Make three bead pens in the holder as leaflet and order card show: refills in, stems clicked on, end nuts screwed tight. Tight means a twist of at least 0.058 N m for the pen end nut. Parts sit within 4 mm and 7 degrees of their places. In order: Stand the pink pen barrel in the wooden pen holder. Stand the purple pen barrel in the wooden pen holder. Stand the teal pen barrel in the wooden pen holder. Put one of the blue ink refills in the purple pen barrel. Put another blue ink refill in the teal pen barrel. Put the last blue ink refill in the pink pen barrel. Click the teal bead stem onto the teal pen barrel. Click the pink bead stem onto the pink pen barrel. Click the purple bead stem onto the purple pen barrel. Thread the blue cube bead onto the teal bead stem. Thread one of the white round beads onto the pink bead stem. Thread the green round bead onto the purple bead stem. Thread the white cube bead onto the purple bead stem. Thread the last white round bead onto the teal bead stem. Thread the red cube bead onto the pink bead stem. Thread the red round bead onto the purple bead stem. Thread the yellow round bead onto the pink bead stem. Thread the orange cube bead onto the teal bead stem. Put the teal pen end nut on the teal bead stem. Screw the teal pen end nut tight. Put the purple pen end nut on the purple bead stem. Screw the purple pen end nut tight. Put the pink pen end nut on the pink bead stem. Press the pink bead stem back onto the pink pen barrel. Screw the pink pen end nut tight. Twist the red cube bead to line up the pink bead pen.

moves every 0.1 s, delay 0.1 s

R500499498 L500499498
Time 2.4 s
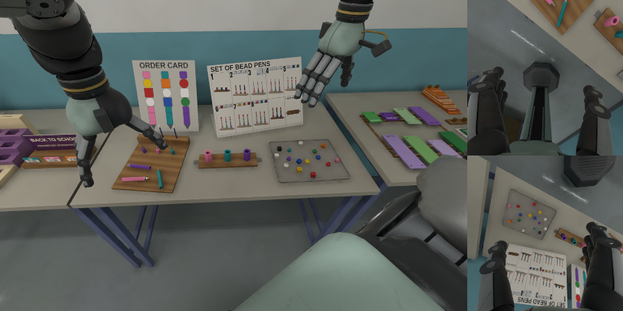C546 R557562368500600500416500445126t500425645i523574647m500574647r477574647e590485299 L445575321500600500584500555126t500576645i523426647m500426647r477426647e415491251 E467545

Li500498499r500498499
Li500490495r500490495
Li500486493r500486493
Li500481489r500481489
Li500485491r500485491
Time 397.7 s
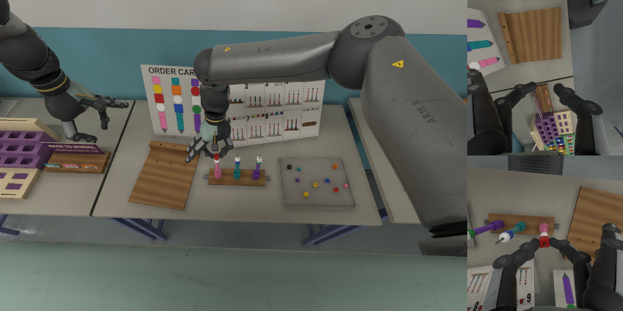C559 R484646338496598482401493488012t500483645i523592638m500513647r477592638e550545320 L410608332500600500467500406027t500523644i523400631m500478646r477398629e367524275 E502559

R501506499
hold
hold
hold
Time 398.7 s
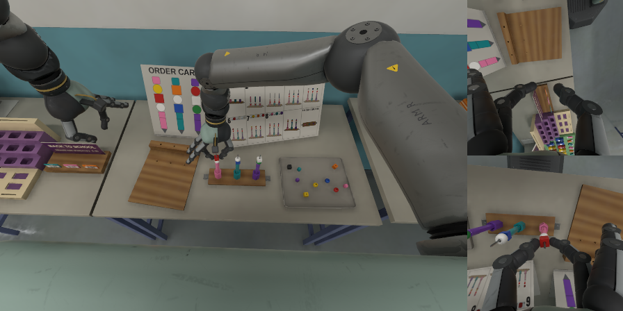C559 R484648338496598482401493488014t500482645i523592638m500514647r477592638e549547320 L410608332500600500467500406027t500523644i523400631m500478646r477398629e367524275 E502559

Rt500499500
Rt500497500m500503500
Rt500493500i500503498m500508500r500503497
Ri500507495m500508499r500507495
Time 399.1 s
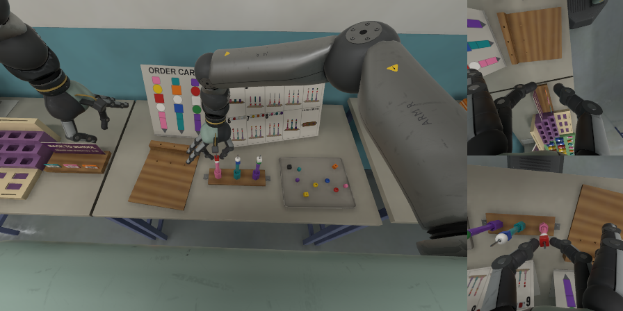C559 R484648338496598482401493488018t500480645i523593637m500516647r477592638e549547320 L410608332500600500467500406027t500523644i523400631m500478646r477398629e367524275 E502559

Rt500496500i500507494r500508493
Rr500507495
Ri500504496r500503497
Ri500504497r500504496
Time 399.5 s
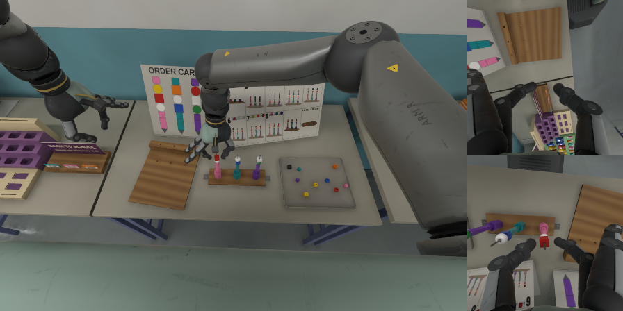C559 R484648338496598482401493488030t500475645i523597634m500523646r477599632e549547320 L410608332500600500467500406027t500523644i523400631m500478646r477398629e367524275 E502559

R501492499
R501483499
R503472499500501500500i500504496
R509465498i500504496
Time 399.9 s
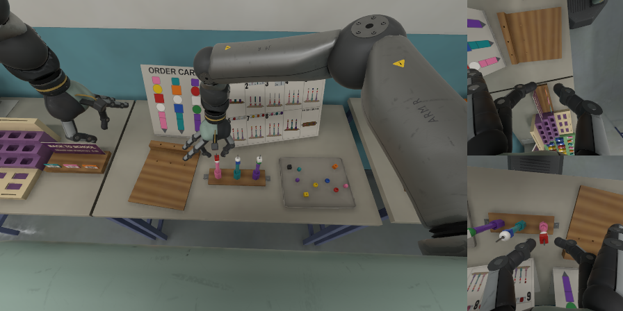C559 R484644338495598482401493488030t500475645i523599632m500523646r477602629e550545320 L410608332500600500467500406027t500523644i523400631m500478646r477398629e367524274 E502559

R529469498500503501500e533480500
R550479497500504502500e552483498
R561488497500503502500
R564495496500503502500
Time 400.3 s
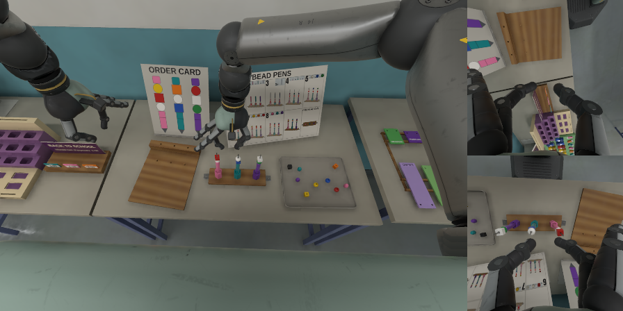C559 R499631338493598483401492493030t500475645i523599632m500523646r477603629e565536320 L410607332500600500467500406027t500523644i523400631m500478646r477398629e368524275 E502559

R562501495499504502500
R562505494499504501500
R561509493500504500500e549503481
R561513493500504500500e545503479
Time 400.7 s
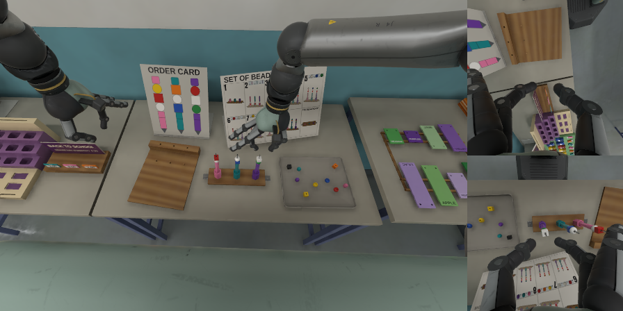C559 R526632337490598483401489498030t500475645i523599632m500523646r477603629e591536314 L409607332500600500467500406027t500523644i523400631m500478646r477398629e367524274 E502559

R561516492499505500500e543506477
R561519491499505499500e537509477
R559522490500506498500e532511477
R557524489500507497500e530511477
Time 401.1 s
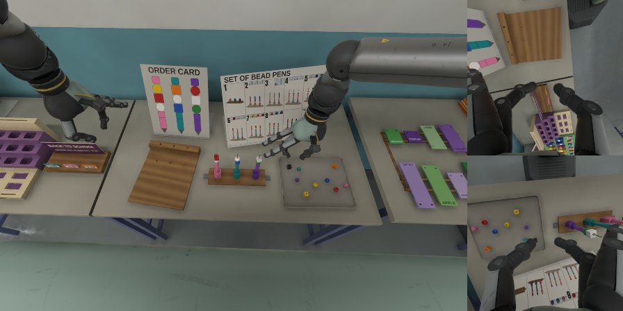C559 R552640335489598484401490506030t500475645i523599632m500523646r477603629e611538304 L409607332500600500467500406027t500523644i523400631m500478646r477398629e367524274 E502559

R555526489499507497500e525512479
R554528488499507497500e521512480
R552531487499507496500e519514482
R549532488500507496500e515513485
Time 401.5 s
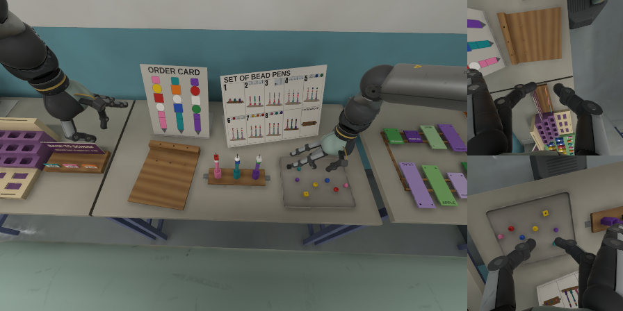C559 R573650331491598483401493515030t500475645i523599632m500523646r477603629e623543293 L409607332500600500467500406027t500523644i523400631m500478646r477398629e366524275 E502559

R544533488499506497500
R537532490500505497500
R529530491500505497500e505520493
R521527493500504498500e503520494
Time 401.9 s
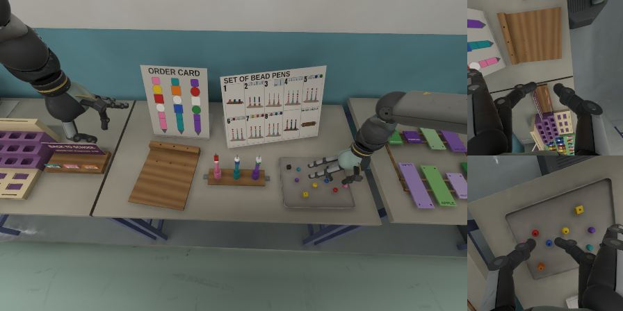C559 R593667327494598483403498526030t500475645i523599632m500523646r477603629e628550287 L409608332500600500467500406027t500523644i523400631m500478646r477398629e366524275 E502559

R511523495500502499500
R505519497501501499500
R501510499
hold
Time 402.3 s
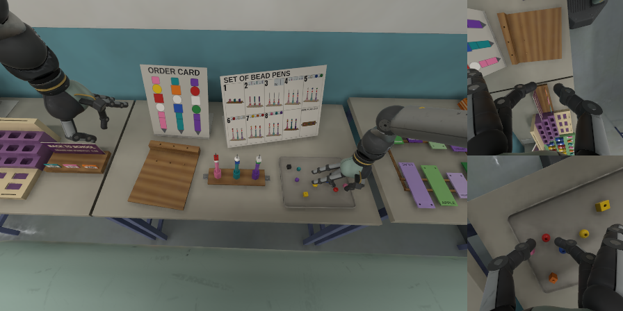C559 R598676325495598483404500529030t500475645i523599632m500523646r477603629e628557286 L409607332500600500467500406027t500523644i523400631m500478646r477398629e366524275 E502559

hold
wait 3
R499499500
hold
hold
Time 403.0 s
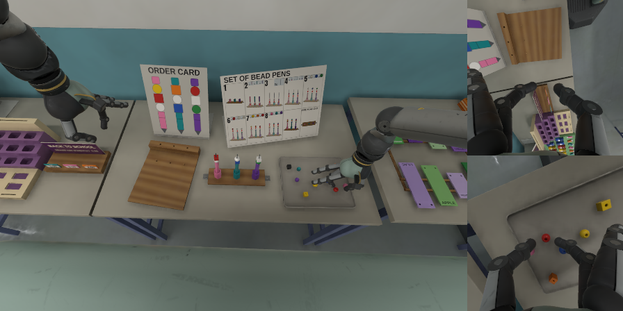C559 R598677325495599484404500529030t500475645i523599632m500523646r477603629e628557286 L409608332500600500467500406027t500523644i523400631m500478646r477398629e366524275 E502559

hold
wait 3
R499501499
R499503499
R500504500
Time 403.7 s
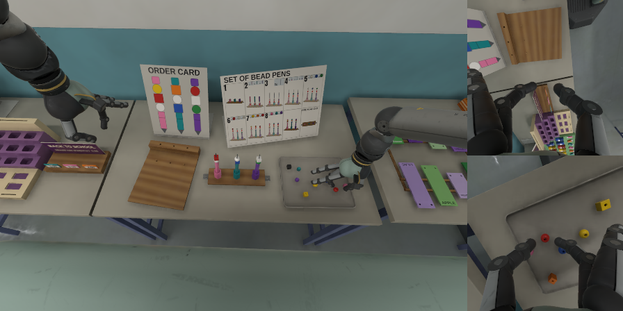C559 R597677326495598484404500529030t500475645i523599632m500523646r477603629e628557286 L409608332500600500467500406027t500523644i523400631m500478646r477398629e366524275 E502559

R500505500
R500505500
R500505500
R500505500
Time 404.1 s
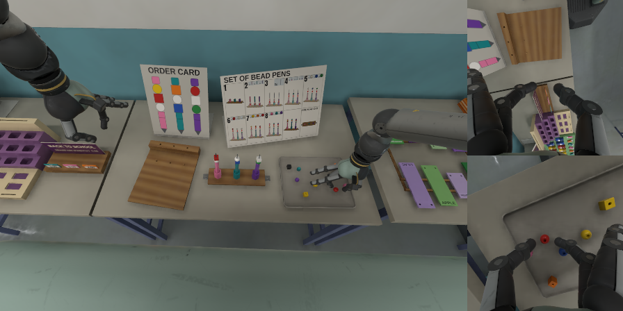C559 R597680326495598483404500529030t500475645i523599632m500523646r477603629e627559287 L409608332500600500467500406027t500523644i523400631m500478646r477398629e366524275 E502559

R500505499
R500505499
R500505499
R500504499
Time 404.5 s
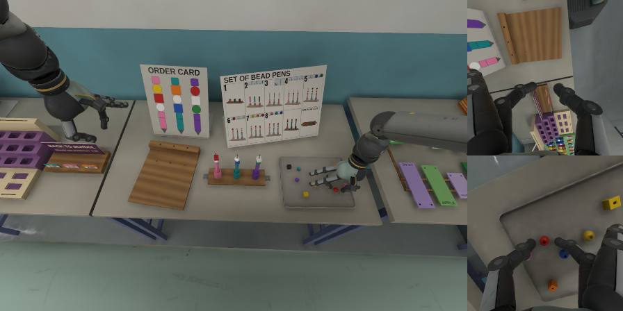C559 R597682326495598483404500529030t500475645i523599632m500523646r477603629e627560288 L409608332500600500467500406027t500523644i523400631m500478646r477398629e366524275 E502559

R500504499
R500505499
R500504499
R500499499
